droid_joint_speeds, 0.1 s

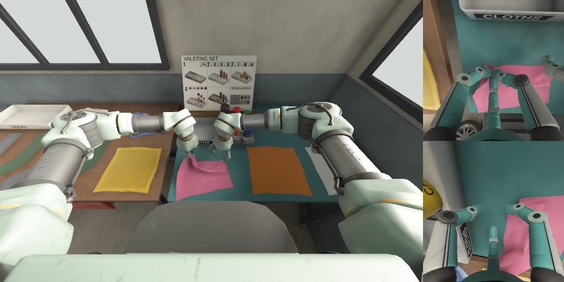R joints 82 17 -108 88 -129 78 83, 535 -52 47, 15 2 -99, -88 46 -13, 47, tips 0 -31 147, 28 16 147, -27 16 147. L joints 78 28 -97 102 -141 94 -9, 507 103 85, 16 0 -99, 51 -85 8, 2, tips 0 7 147, 11 -6 147, -7 -4 147. Torso joints 441. Base. Head 0 50. Camera 104 0 652, 64 0 -77, 0 -100 0

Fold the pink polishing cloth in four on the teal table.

[0.00, -0.08, -0.05, -0.15, 0.36, -0.10, -0.75, 0.67, 0.000, 0.000, 0.000, 0.000, 0.000, 0.000, 0.000, 0.000, 0.000, 0.00, 0.00, 0.00, 0.00, 0.00, 0.00, 0.00, 0.80, 0.000, 0.000, 0.000, 0.000, 0.000, 0.000, 0.000, 0.000, 0.000, 0.000, 0.000, 0.000, 0.00, 0.00, 0.00]
